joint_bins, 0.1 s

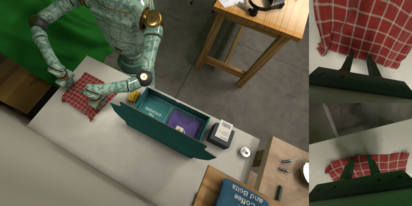R joints 91 29 -101 86 108 -89 -4, 532 -149 797, -1 -1 -100, -100 1 1, 39. L joints 78 22 -79 77 103 -105 -9, 555 115 798, -1 0 -100, -99 11 1, 39. Torso joints 266. Base. Camera 792 599 1864, -36 -17 -92, -46 89 2

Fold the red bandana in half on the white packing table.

127 128 128 127 127 128 127 91 128 127 128 127 127 129 127 90 128 128 128 128
